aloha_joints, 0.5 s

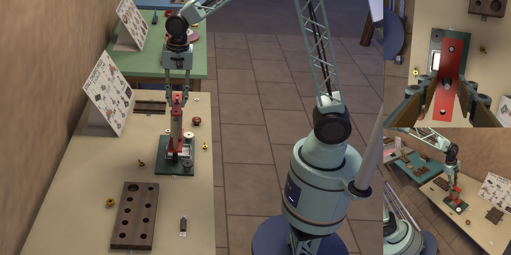R joints 25 18 112 0 51 -100, 601 -268 297, 0 0 -100, 96 -27 0, 39. Torso joints 26. Base. Camera 932 1166 1185, -22 -79 -57, -97 24 4
[0.437, 0.307, 1.953, -0.002, 0.882, -1.738, 0.22, 0.026, 0.000, 0.000, 0.000]

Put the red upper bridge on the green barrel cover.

[0.438, 0.322, 1.973, -0.003, 0.846, -1.737, 0.17, 0.026, 0.000, 0.000, 0.000]
